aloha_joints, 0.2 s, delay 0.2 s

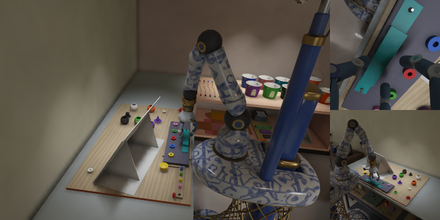R joints 4 24 -42 142 40 25 -81, 270 -195 81, 0 0 -100, 100 0 0, 53, tips 0 -34 147, 30 17 146, -30 18 147. Torso joints 556. Base. Camera 289 878 787, 8 -88 -47, -99 -12 6
[0.073, 0.418, -0.737, 2.472, 0.697, 0.442, -1.414, 0.37, 0.000, -0.034, 0.147, 0.030, 0.017, 0.146, -0.030, 0.018, 0.147, 0.556, 0.000, 0.000, 0.000]

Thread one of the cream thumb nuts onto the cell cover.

[0.076, 0.421, -0.734, 2.471, 0.700, 0.441, -1.417, 0.37, 0.000, -0.034, 0.147, 0.029, 0.017, 0.147, -0.029, 0.017, 0.147, 0.556, 0.001, 0.036, 0.000]
